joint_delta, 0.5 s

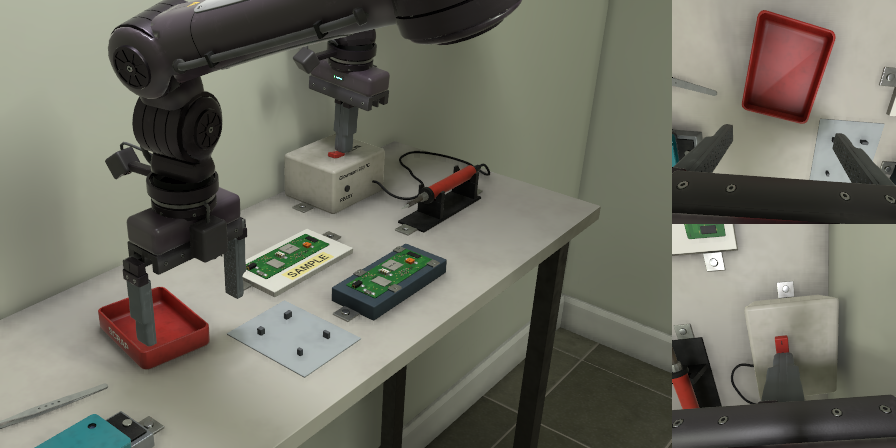R joints 84 12 -124 57 -55 9 -110, 586 -132 887, 7 -2 -100, 95 -31 7, 0. L joints 65 31 -82 43 -70 -10 80, 579 313 864, 0 0 -100, -31 -95 0, 110. Torso joints 859. Base. Camera 153 961 1358, 33 -82 -46, -92 -38 1

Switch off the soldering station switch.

R536529516568478486521540 L499508503516498496506500 B500500501
